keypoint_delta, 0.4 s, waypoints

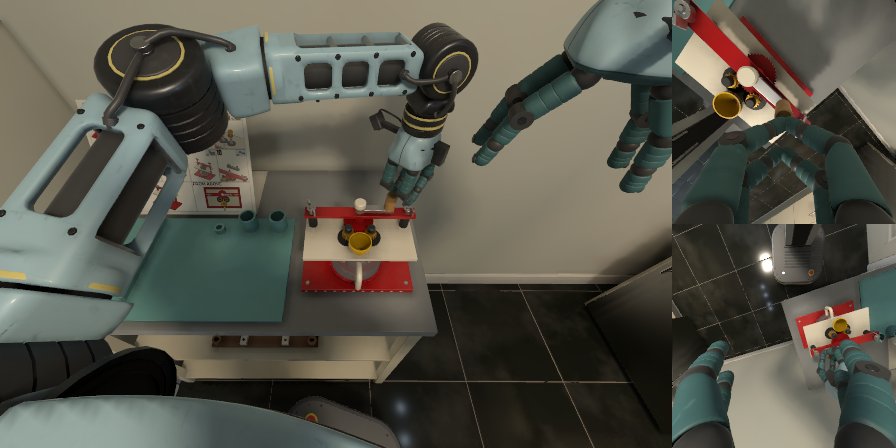R 219 164 221, 0 100 0, -95 0 30, 112, tips 19 -66 131, 19 66 131, -19 66 131, -19 -66 131. L 125 348 355, 0 100 0, 71 0 71, 0, tips 19 6 130, 19 -3 129, -19 -7 130, -19 2 130. Base. Camera 584, 0 78 63, 100 0 0

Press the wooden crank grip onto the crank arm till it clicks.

R500500500i500500500m500500500 L500499500510501508492501490t500515501i500483501m500487500r500517500 B500500500
